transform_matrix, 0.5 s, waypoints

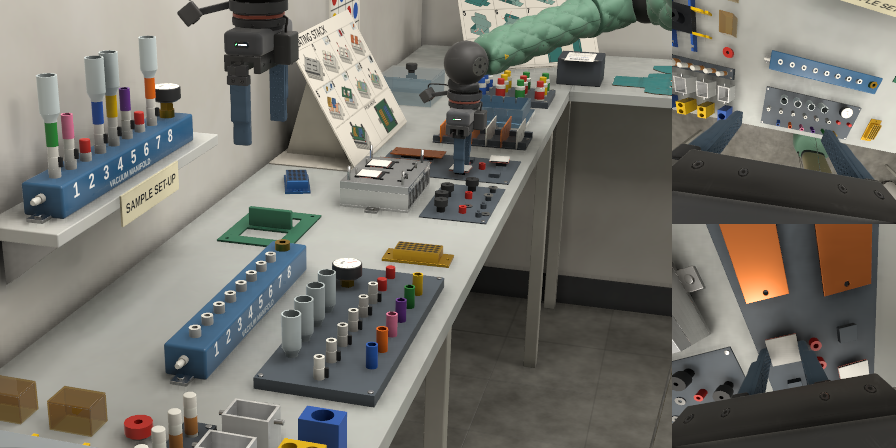R 623 -367 21, 0 0 -100, -3 -100 0, 39. L 693 556 329, 0 0 -100, 0 -100 0, 110. Base. Camera 195 1803 678, 29 -90 -34, -95 -31 0
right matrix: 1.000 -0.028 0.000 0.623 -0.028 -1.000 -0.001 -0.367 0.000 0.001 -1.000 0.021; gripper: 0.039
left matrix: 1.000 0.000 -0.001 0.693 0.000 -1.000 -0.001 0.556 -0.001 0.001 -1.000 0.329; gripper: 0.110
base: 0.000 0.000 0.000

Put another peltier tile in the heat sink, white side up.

right matrix: 1.000 -0.029 0.002 0.635 -0.029 -1.000 0.000 -0.347 0.002 0.000 -1.000 0.067; gripper: 0.033
left matrix: 1.000 0.000 0.000 0.693 0.000 -1.000 0.000 0.556 0.000 0.000 -1.000 0.329
